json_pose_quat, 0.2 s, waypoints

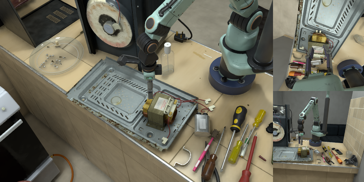R 325 130 144, 0 0 -100, -10 -100 0, 31. Camera 364 733 873, 1 -64 -77, -99 9 -8
{"arm": {"position": [0.325, 0.130, 0.144], "rotation": [0.000, 0.999, -0.048, 0.002], "gripper": 0.031}}

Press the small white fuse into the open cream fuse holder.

{"arm": {"position": [0.268, 0.159, 0.138], "rotation": [-0.001, 0.983, -0.184, -0.002], "gripper": 0.022}}
